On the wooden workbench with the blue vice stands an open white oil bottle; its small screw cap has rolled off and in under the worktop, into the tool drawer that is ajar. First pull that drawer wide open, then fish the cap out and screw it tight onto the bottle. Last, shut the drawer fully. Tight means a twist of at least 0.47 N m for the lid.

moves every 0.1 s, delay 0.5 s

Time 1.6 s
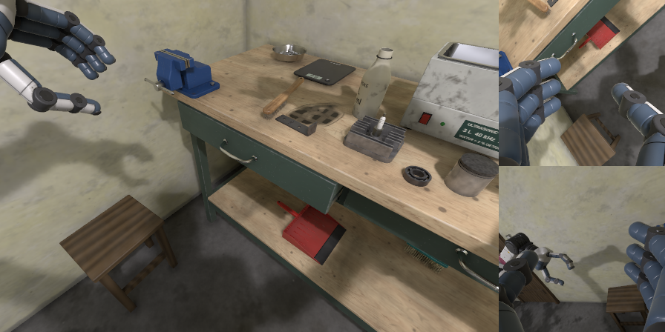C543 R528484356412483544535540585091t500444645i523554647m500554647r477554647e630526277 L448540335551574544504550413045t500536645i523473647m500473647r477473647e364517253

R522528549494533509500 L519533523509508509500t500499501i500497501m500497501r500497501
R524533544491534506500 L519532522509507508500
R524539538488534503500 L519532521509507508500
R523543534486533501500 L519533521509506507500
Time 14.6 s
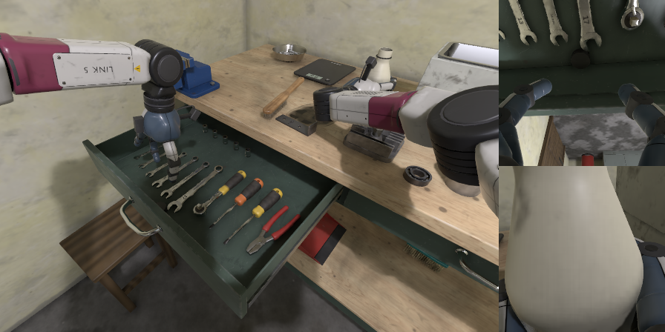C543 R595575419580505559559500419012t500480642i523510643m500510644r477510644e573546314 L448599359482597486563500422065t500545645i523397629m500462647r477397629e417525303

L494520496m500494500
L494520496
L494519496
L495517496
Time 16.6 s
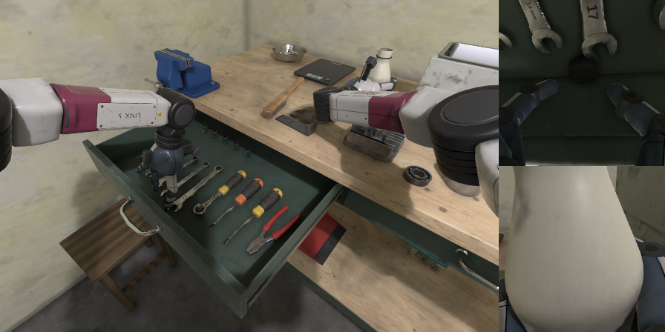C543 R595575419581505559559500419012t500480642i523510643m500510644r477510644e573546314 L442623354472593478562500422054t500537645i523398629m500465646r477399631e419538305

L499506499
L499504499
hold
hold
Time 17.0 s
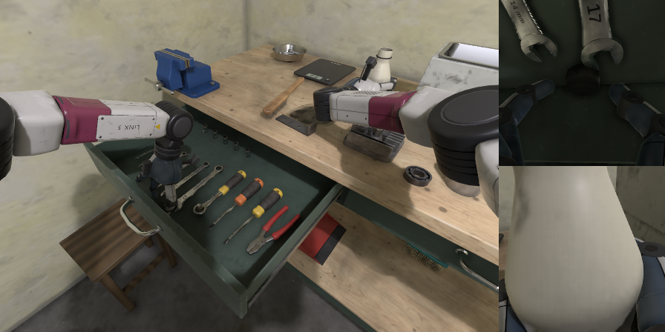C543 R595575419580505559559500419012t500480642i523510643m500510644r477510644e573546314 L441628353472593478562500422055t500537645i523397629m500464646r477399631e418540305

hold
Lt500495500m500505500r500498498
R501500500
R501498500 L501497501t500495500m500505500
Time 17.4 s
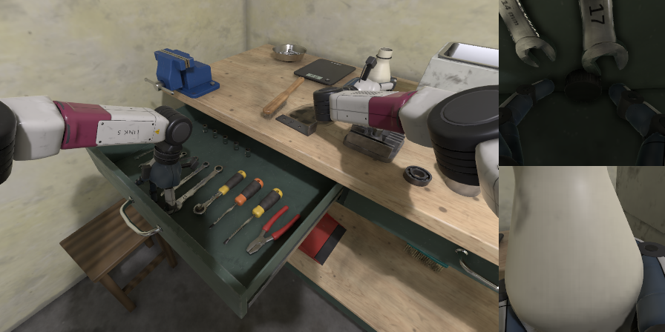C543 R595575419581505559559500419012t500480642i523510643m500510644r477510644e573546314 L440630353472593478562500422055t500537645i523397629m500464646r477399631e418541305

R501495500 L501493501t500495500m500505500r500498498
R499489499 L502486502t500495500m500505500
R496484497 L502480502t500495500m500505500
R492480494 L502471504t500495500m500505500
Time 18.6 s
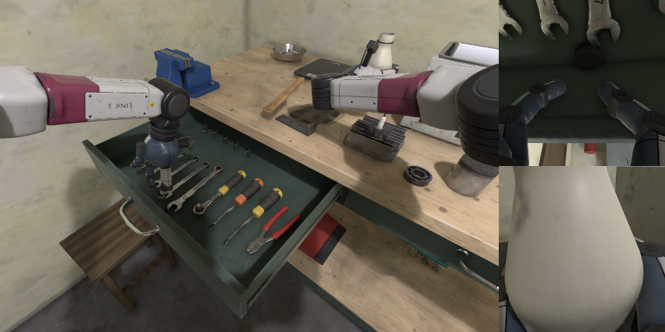C543 R588563415579505562562500421012t500480642i523510643m500510644r477510644e579533312 L441609356473594478563500422029t500525645i523397629m500478646r477400631e417529303

R446500481500488501500 L503478502499472500500t500495500m500505500
R447502481500488500500 L505478502499472500500t500495500m500505500
R447503481500488500500e488499502 L505478502499472500500t500495500m500505500
R447506480499488501500 L506479501499471500500t500495500m500505500
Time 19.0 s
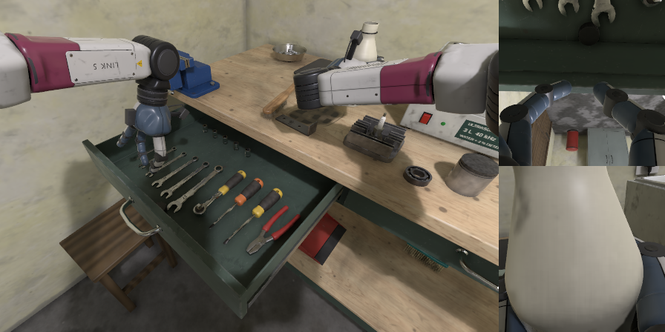C543 R567558406569505572572500431012t500480642i523511644m500510644r477510644e579526311 L441592358482594471580497441017t500519645i523397629m500484646r477400631e419525303

R448509481499488501500 L506479501499471500500t500495500m500505500
R448511481500488500500 L507478500499472500500t500495500m500505500
R450514481500489500500 L508478500499472500500t500495500
R450517481500489500500 L507479500499472501500t500494498i500501501m500510496r500498498
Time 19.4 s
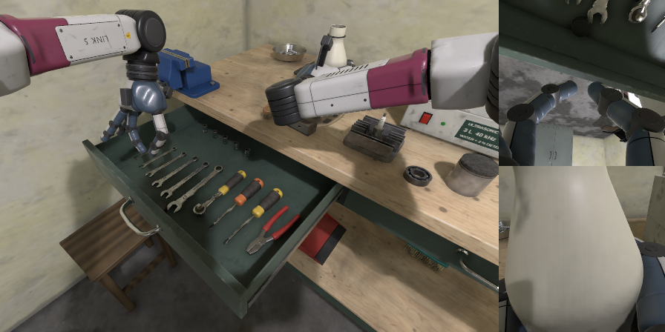C543 R545559398555504583583500445012t500480642i523510644m500510644r477510644e575524311 L443582359495594465597497478006t500513645i523397629m500490647r477400631e422524304

R450519482499489500500 L507479500499471501500t500491496i500506505m500514493r500504503
R450519482499489500500 L508478500499471500500t500496498m500507497r500506505
R452519482500489500500 L508479500499472499500i500506505r500504503
R456518483500490500500 L508481500500472500500t500497499i500506505m500505498
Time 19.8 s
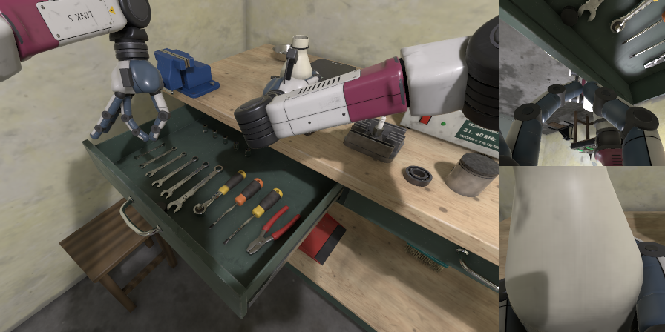C543 R526563391542505591591500458012t500480642i523510644m500510644r477510644e567525313 L446574359508593465599497515000t500509645i523397629m500494647r477400631e421521303

R460516485499491501500 L508483500500471500500t500497498i500507505r500498498
R467513488499492501500 L509483500499471500500i500504503
R474511490499493500500 L509484500499472499500t500497498i500501501
R482508493500495500500 L510486501499472500500i500501500e488484487
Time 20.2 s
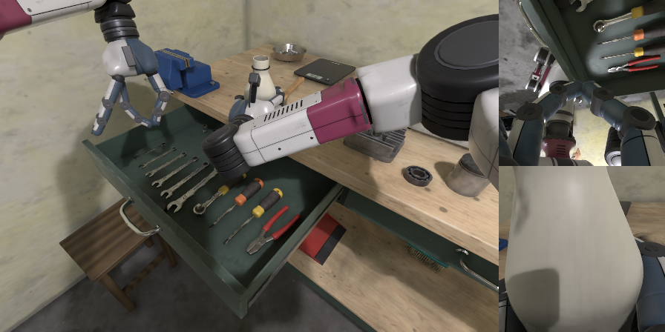C543 R502572383526505597597500474012t500480642i523510644m500510644r477510644e555530314 L450564360523593471582498558000t500508645i523403634m500495647r477406637e417516300

R488505495500497500500 L510487500499471500500t500498499i500499499e488482485
R494502498 L510487500500471500500
R498500499499499500500 L510486500500472500500i500501500m500505498
L511486500499472500500i500501501
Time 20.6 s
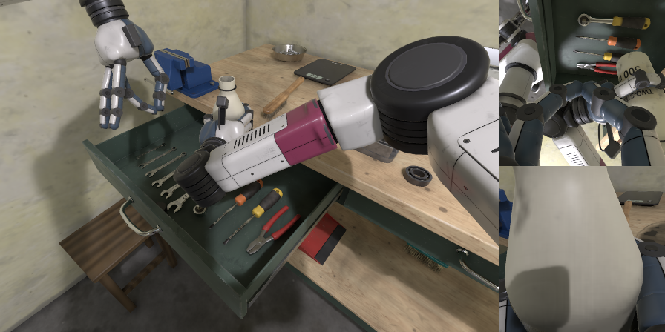C543 R489577378515505599599501485012t500480642i523510644m500510644r477510644e547534313 L454558360532593480555499583000t500508645i523408638m500494647r477409638e410510296

L512487500499471500500i500501501
L513487499500471500500m500504498
L512487499500471500500
L513487500500472501500
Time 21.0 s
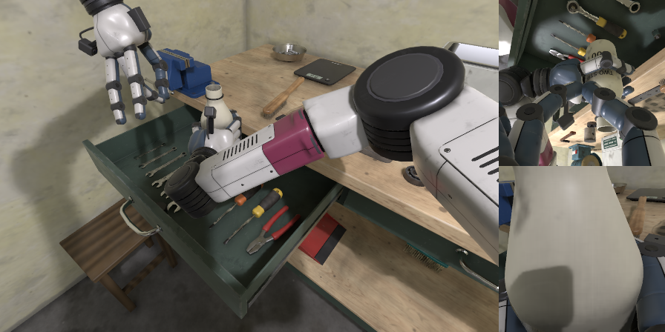C543 R484579376512505599599500488012t500480642i523510644m500510644r477510644e545535313 L459551361537593496512499599000t500509645i523408637m500495647r477409639e406503290

L513487500500472501500
L515489500500471500500e510484492
L516490501500471500500e514486495
R500499500499500500500 L520494503499472500500e520489500
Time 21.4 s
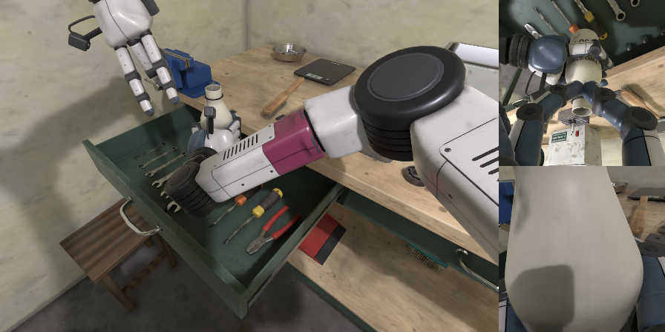C543 R484579376511505599599500489012t500480642i523510644m500510644r477510644e545535313 L463547361536593509475500597000t500509645i523409638m500495647r477409639e405495285

L524496504500472500500e526488501
L525500505500474500500
L522501505500478500500
R500500500 L517502504500484500500
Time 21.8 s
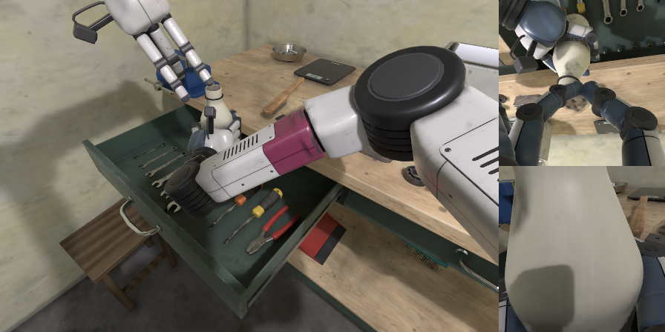C543 R484579376511505599599500489012t500480642i523510644m500510644r477510644e545535313 L470541362527593524434500575000t500509645i523409638m500495647r477409639e411487281

L512501502500490500500
Lt500498498
L501500500
L500500500501500500500
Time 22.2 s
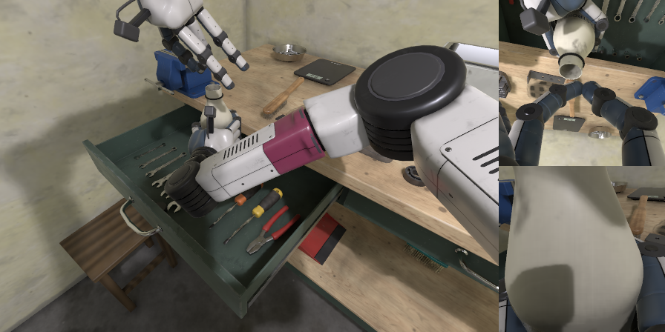C543 R484579376511505599599500489012t500480642i523510644m500510644r477510644e545535313 L478541364518593531413500549000t500509645i523409638m500495647r477409639e422483282

Lt500498499m500503498
hold
Lt500498499r500493495
R503499500 L496500499500504500500t500506501i500497498m500494501r500492494
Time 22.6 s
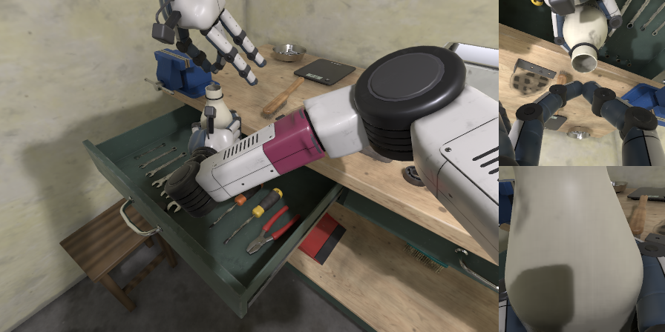C543 R484579376511505599599500489012t500480642i523510644m500510644r477510644e545535313 L482541365514593533407500537000t500509644i523409638m500495647r477409639e427482282

R506499500 L491499497500508500500t500521502i500492494m500478502r500494496
R511499500 L484499495499515500500t500529501i500490492m500468501r500496497
R516499500 L479499495499522500500t500526500i500491493m500473500r500495496
R521500501 L476502495500528500500t500516499r500495495
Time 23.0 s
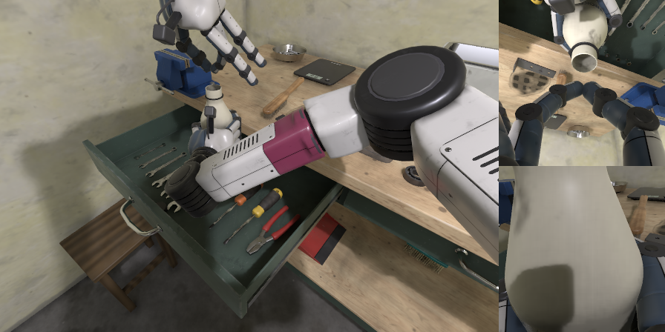C543 R484579376511505599599500489012t500480642i523510644m500510644r477510644e545535313 L482541365513593534407500537000t500509644i523409638m500495646r477409639e427482282

R524500501 L477505495500531500500m500494499
R523499501 L480509495500533500500r500497497
R520499500 L484512497500534500500t500501500
R514500500 L487514499500534500500
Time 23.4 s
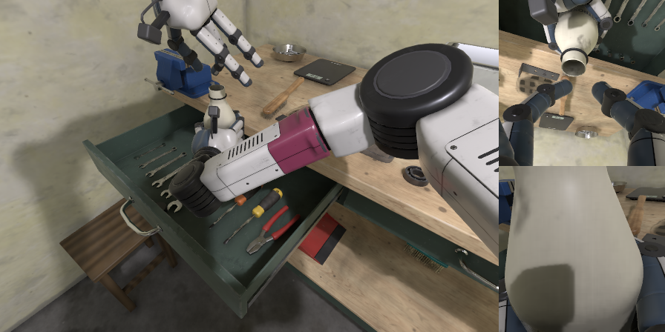C543 R487579376511505599599500489012t500480642i523510644m500510644r477510644e549534314 L478541363519593531414500551039t500529646i523401632m500472648r477402633e418484282

R509499501 L488515500500534500500t500499500m500501500
R504499500 L489516499500534500500
R502499500 L488516499500533500500r500496496
L489515499500533500500
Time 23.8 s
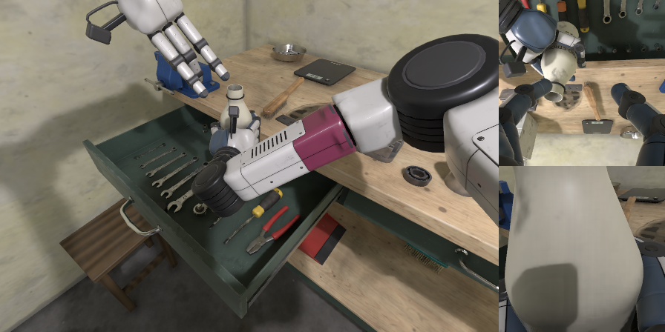C543 R497579377511505599599500489012t500480642i523510644m500510644r477510644e557532314 L469544361530593520446500584060t500540645i523399630m500462647r477401632e406494284

L489515499500534500500
L490516499500534501500
L490516499500533501500
L491516499500533500500
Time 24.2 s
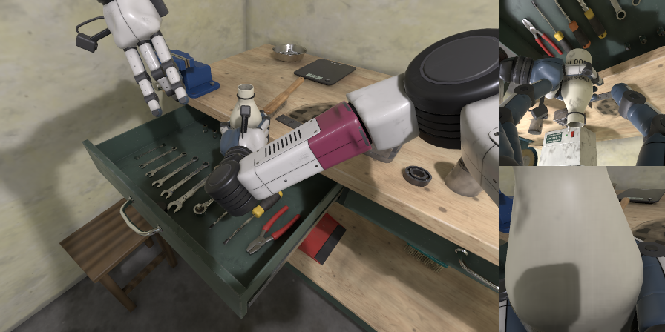C543 R500579377511505599599500489012t500480642i523510644m500510644r477510644e559531314 L463551360536593501499500600059t500539645i523399630m500462647r477400632e405504290

L491518499500534500500
L492520500500534500500
L494522500500534500500
L495525500500534501500
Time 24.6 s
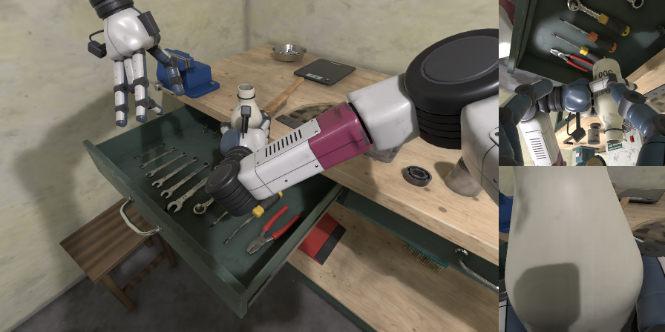C543 R500579377511505599599500489012t500480642i523510644m500510644r477510644e559531314 L459557360533593485541500591059t500539645i523399630m500463647r477400632e410511296

L496526501501533501500
L496527501501533500500
L496527501500534500500
L496527501500534500500
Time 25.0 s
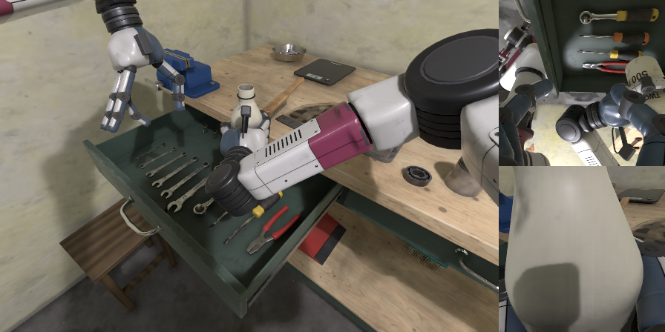C543 R500579377511505599599500489012t500480642i523510644m500510644r477510644e559531314 L455564359523593471579500561059t500539645i523399630m500463647r477400632e418518301

L497527500501533501500
L497528500501534501500
L496527500500534500500
L496528500500533500500
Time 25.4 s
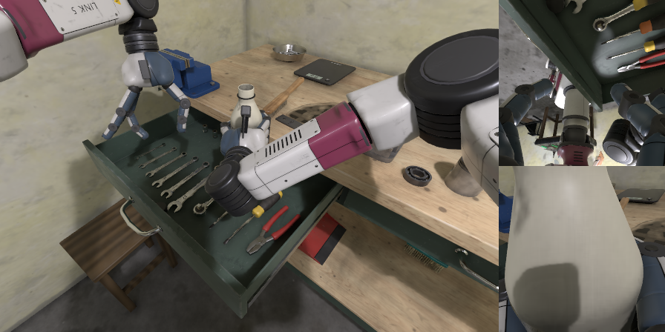C543 R500579377511505599599500489012t500480642i523510644m500510644r477510644e559531314 L453576359507593465599499517059t500539645i523399630m500463647r477400632e425525305

L495531499500532500500
L492535497501528500500
L491540494501523500500
L490541493500516500500
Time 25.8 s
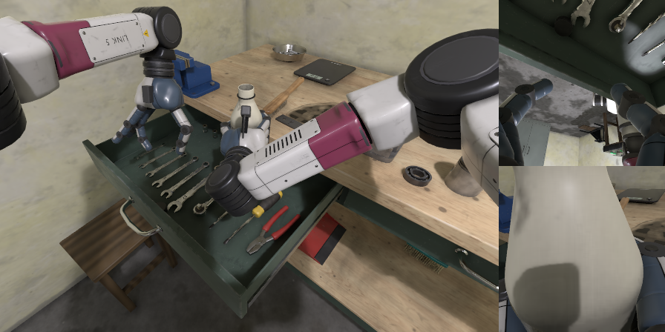C543 R500579377511505599599500489012t500480642i523510644m500510644r477510644e559531314 L451589360486593467592500462059t500539645i523399630m500463647r477400632e428529306

L490538493500510500500
L491529494500505499500
L493519495
L497509497
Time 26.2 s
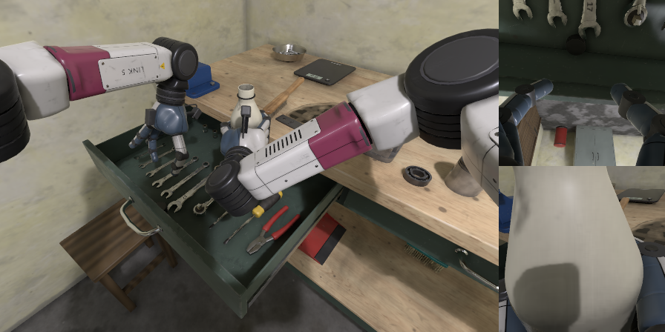C543 R500579377511505599599500489012t500480642i523510644m500510644r477510644e559531314 L448601359475593474572500431059t500539645i523399630m500463647r477400632e423533306

L500503499
hold
hold
L499502499m500501500r500497498
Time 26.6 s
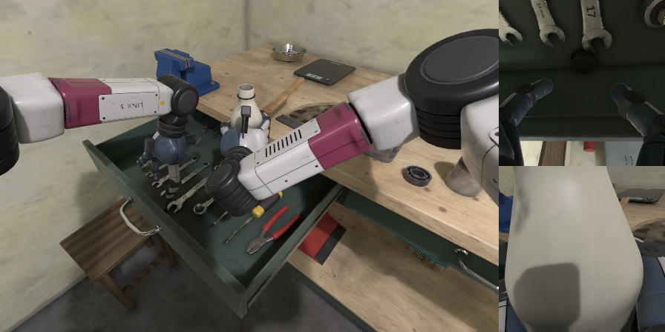C543 R500579377511505599599500489012t500480642i523510644m500510644r477510644e559531314 L444616356472593477562499421059t500539645i523399630m500463647r477400632e419538305

L498505499t500496499i500500499m500507499r500498498
L496510498t500499500i500499499m500501500r500498498
Rt500519493r500494499 L496514497t500499500i500497497
L495517495i500497498
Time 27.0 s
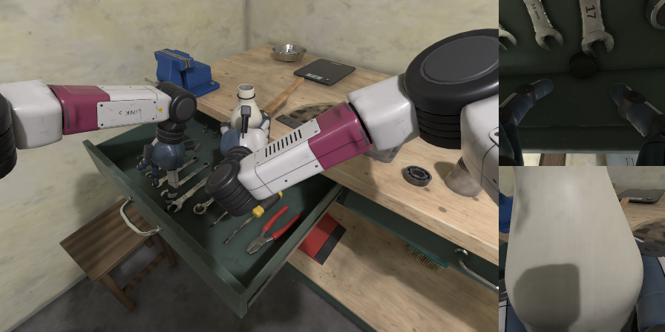C543 R500579377511505599599500489012t500480642i523510644m500510644r477510644e559531314 L444617356472593478562500422059t500539645i523399630m500463647r477400632e419539305

L495517495i500496497m500499500
L496514496i500498498
L497512497
L497509498
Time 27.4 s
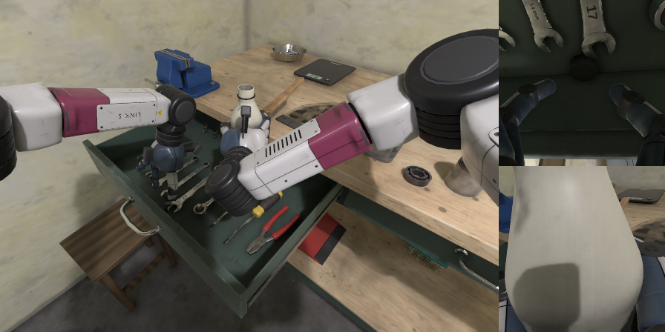C543 R500579377511505599599500489012t500480642i523510644m500510644r477510644e559531314 L443620355472593478562500422054t500538645i523401632m500466647r477398630e418540305

L497507498i500498498
L498505499
L499504499
hold
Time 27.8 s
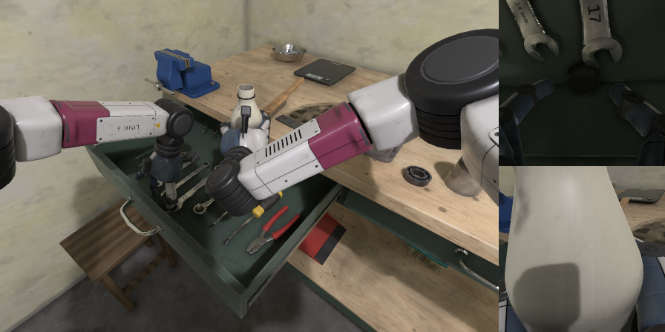C543 R500579377511505599599500489012t500480642i523510644m500510644r477511644e559531314 L441627353472593477562500422056t500538645i523398630m500464647r477398629e417543304

hold
hold
Rm500495499r500493497 Lt500495500i500498498m500505500
hold
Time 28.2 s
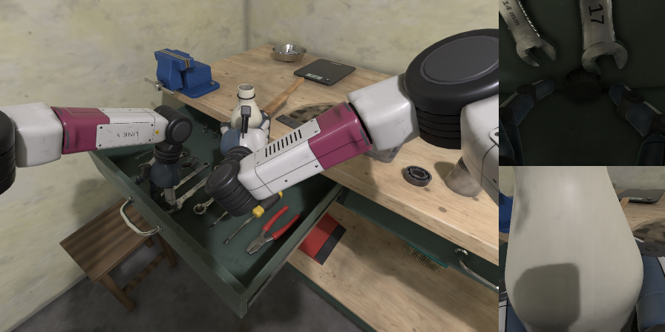C543 R500579377511505599599500489012t500480642i523510644m500510644r477511644e559531314 L440630353472593478562500422056t500538645i523399631m500464647r477398629e416545304

Lt500495500m500505500
Lt500495500m500505500
Lt500495500m500505500
Lt500495500m500505500
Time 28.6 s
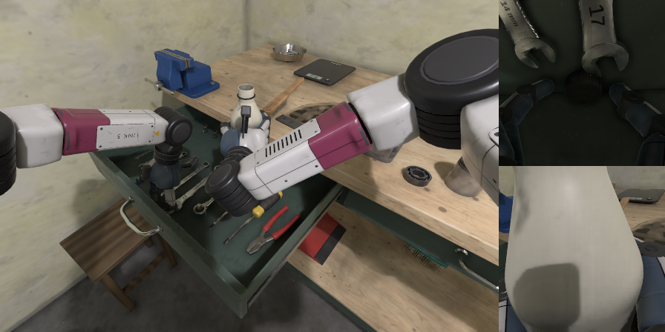C543 R500579377511505599599500489012t500480642i523510644m500510644r477511644e559531314 L440630353472593478562500422056t500538645i523399631m500464647r477398629e416545304

Lt500495500m500505500
Lt500495500m500505500
Lt500495500m500505500
Lt500498500m500502500
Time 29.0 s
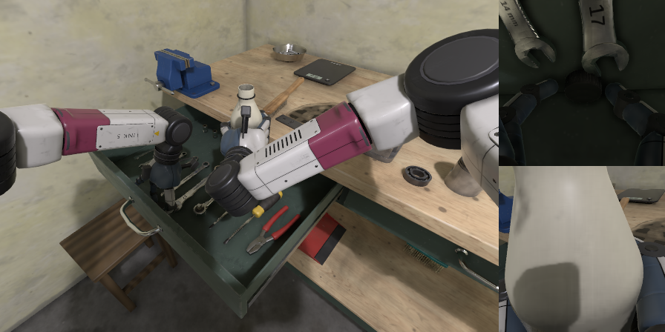C543 R500579377511505599599500489013t500480642i523510644m500511644r477510643e559531314 L440630353472593478562500422043t500531645i523400632m500470647r477398629e416545304

L500500500t500491497i500499499m500515495r500502502
Lt500482493i500502501m500529488r500506505
Lt500478491i500505504m500534484
Ri500494498m500494498r500495499 Lt500484495i500506505m500525491r500506505
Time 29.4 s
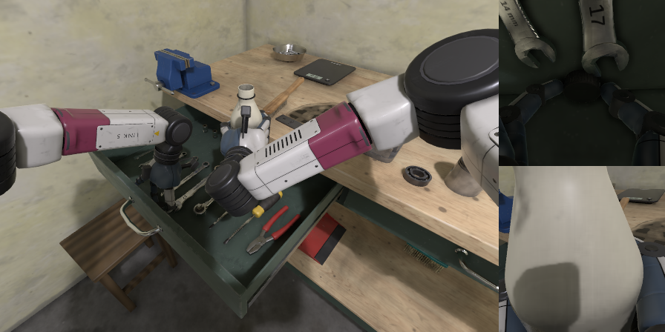C543 R500579377511505599599500489013t500480642i523510644m500511644r477510643e559531314 L440630353472593478562500422035t500527645i523400632m500474647r477398629e416545304

L500498500t500490497i500505504m500517495r500506505
L501495501i500504503r500507505
L501490501r500507505
L502483502m500518494
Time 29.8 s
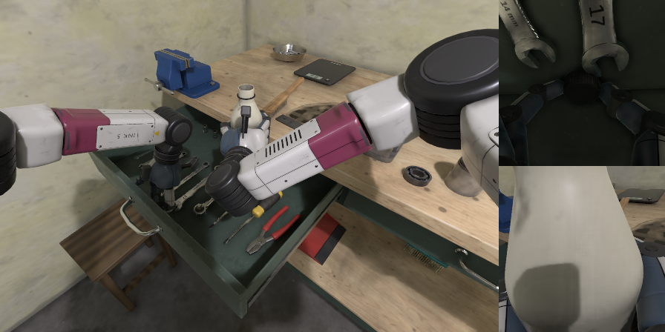C543 R500579377511505599599500489013t500480642i523510644m500511644r477510643e559531314 L440630353472593478562500422031t500525644i523405635m500476646r477402633e416545304

L503475503r500504503
L504466504
L505458505500499500500r500501500
L506452506500497500500
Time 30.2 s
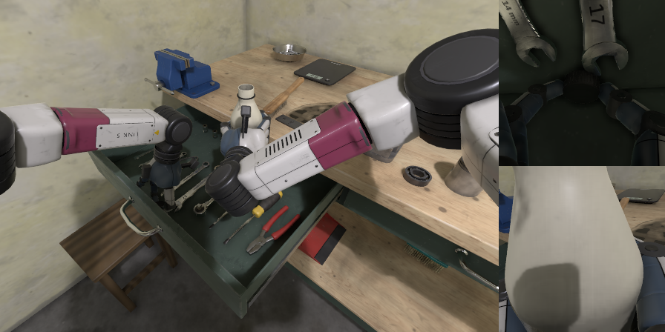C543 R500579377511505599599500489012t500480642i523510643m500510644r477510644e559531314 L440628353472593478562500422031t500525644i523410639m500476646r477410639e416544304

L507451506500493500500
L508455505500488500500t500488496m500520493r500496497
L508462504499482500500t500486495m500524491
L509469503499477500500t500483494m500528489
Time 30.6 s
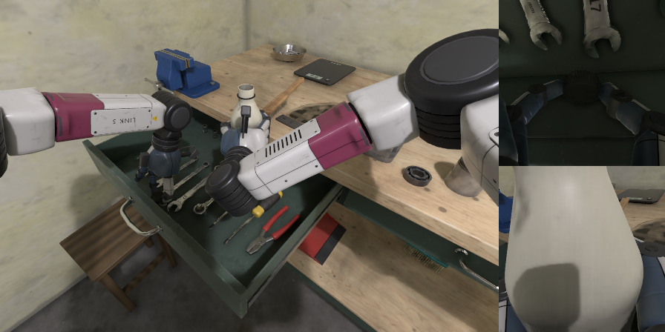C543 R500579377511505599599500489012t500480642i523510643m500510644r477510644e559531314 L442614355472594478562500422031t500525644i523411640m500476646r477413641e416536304

L509475503500474501500t500486495i500501501m500524491r500495497
L510478502500472501500t500483494m500527489
L510480502500471500500t500481493m500531487
L510481502500471500500t500478491m500534484
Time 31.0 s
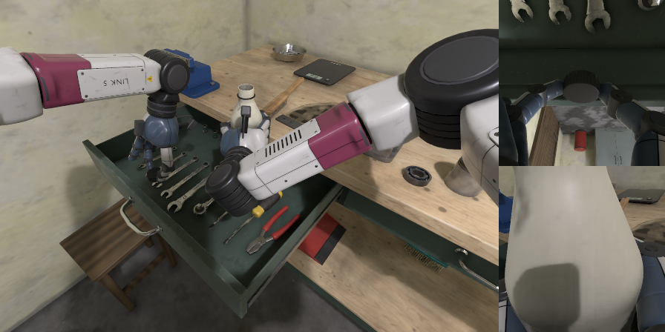C543 R500579377511505599599500489012t500480642i523510643m500510644r477510644e559531314 L445596357477594474575500433031t500525644i523411640m500476646r477417644e420528304

L509480501500472500500t500476490m500537481
L509480501500472500500
Ri500496499m500495499r500494498 L509480501500471500500m500537482
L509481501500471500500
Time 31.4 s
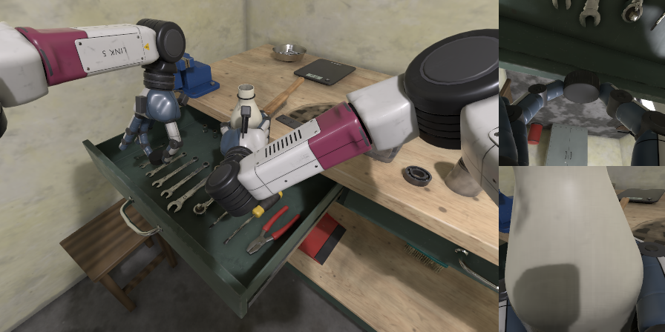C543 R500579377511505599599500489012t500480642i523510643m500510644r477510644e559531314 L449587358487594467593500463031t500525644i523412641m500476646r477414642e424526305

L509480501500471500500
L509480501500471499500e491487495
Re501503501 L510480501500471499500
L510480500500471500500
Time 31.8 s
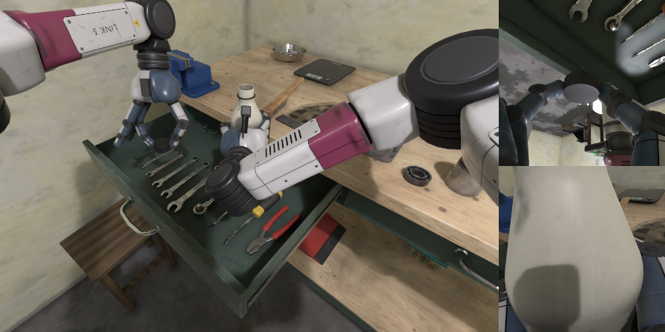C543 R500579377511505599599500489012t500480642i523510643m500510644r477510644e559531314 L454577359503594465600500510030t500524644i523412641m500477646r477413641e424524304

L510481500499471500500
L509482501500471500500
L510482501500471499500
L511483500500471499500
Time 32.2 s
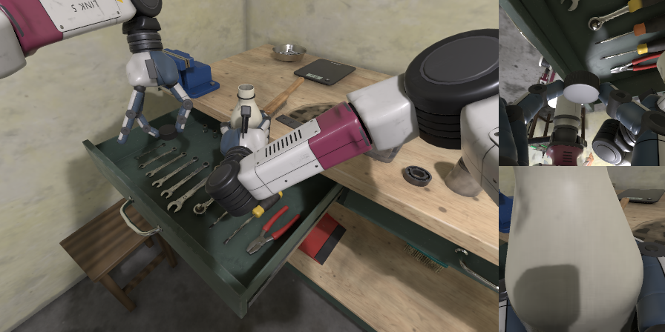C543 R500579377511505599599500489013t500480642i523510643m500510644r477510644e559531314 L458570359516594469589500545030t500524644i523412641m500477646r477413641e421519302

L512485500500471500500
L512487500500471500500
L512487501500471500500
L512487501500471500500
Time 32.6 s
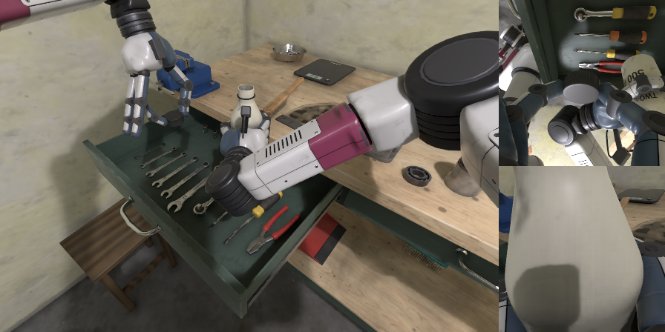C543 R500580377511505599599500489013t500480642i523510643m500510644r477510644e559532314 L462562360527594478563500578030t500524644i523412641m500477646r477413641e415513299

L512487501500471499500
L512488500500471499500
L512488500500471500500
L514488500500471500500
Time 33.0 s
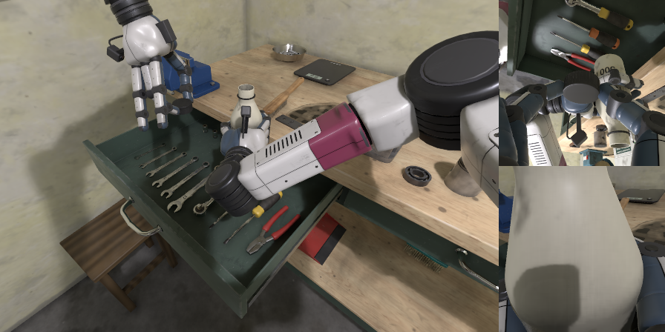C543 R500580377511505599599500489013t500480642i523510643m500510644r477510644e559532314 L467556360534594491525500597030t500524644i523412641m500477646r477413641e410507295

L514488501500471500500e510476487
L513488500500471500500
L513489501500471500500
L514488501500471500500
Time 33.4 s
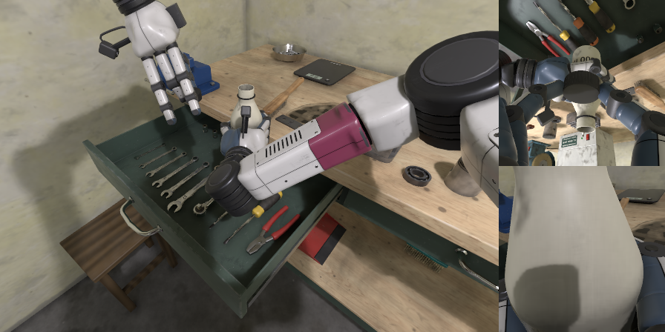C543 R500580377511505599599500489013t500480642i523510643m500510644r477510644e559532314 L473551361535594508477500597030t500524644i523412641m500477646r477413641e409500290

L514489500500471500500
L515489501500471500500
L516491501500471500500e526488497
L517492502500471500500e528491498
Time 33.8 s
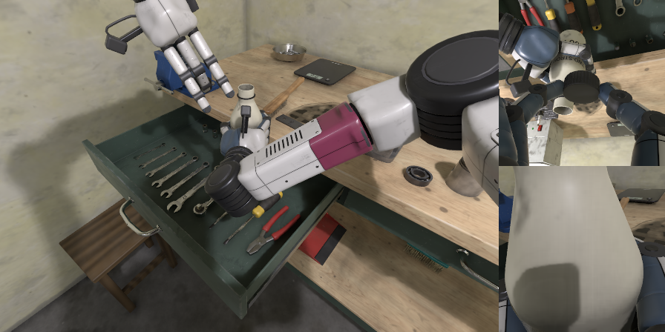C543 R500579376511505599599500489013t500480642i523510643m500510644r477510644e559531314 L479545361528594521439500579030t500524644i523412641m500477646r477413641e415489284

L519495503500471500500
L522499504500470500500
L524501504500472500500
L522503504501476501500
